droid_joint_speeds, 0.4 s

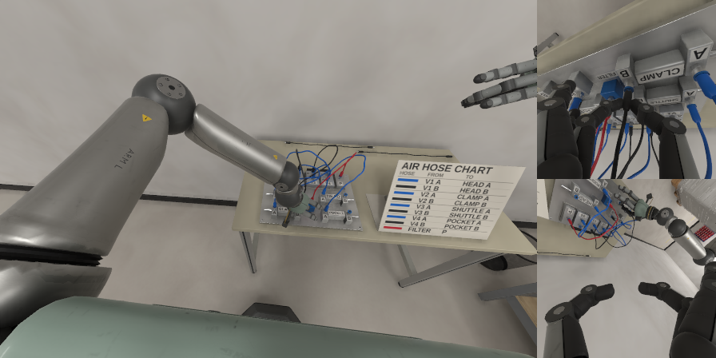R joints 146 60 -136 71 -73 70 -16, 560 -386 1365, 20 76 -62, -69 56 47, 30, tips 0 -25 129, 23 102 129, 0 23 131, -23 102 130. L joints 102 2 -128 103 -40 -24 71, 532 -76 945, 43 -24 -87, 44 90 -3, 5, tips 0 13 143, 23 -78 145, 0 -10 146, -23 -78 145. Torso joints 833. Base. Head 6 49. Camera 131 5 1557, 65 7 -76, 10 -99 0

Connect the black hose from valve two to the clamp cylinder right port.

[0.00, 0.00, 0.00, 0.00, 0.00, 0.00, 0.00, 0.76, 0.000, 0.000, 0.000, 0.000, 0.000, 0.000, 0.000, 0.000, 0.000, 0.000, 0.000, 0.000, -0.10, 0.07, 0.11, -0.02, -0.09, -0.05, -0.09, 1.00, 0.000, 0.000, 0.000, 0.000, 0.000, 0.000, 0.000, 0.000, 0.000, 0.000, 0.000, 0.000, 0.000, 0.000, 0.000, 0.000, 0.00, 0.00]
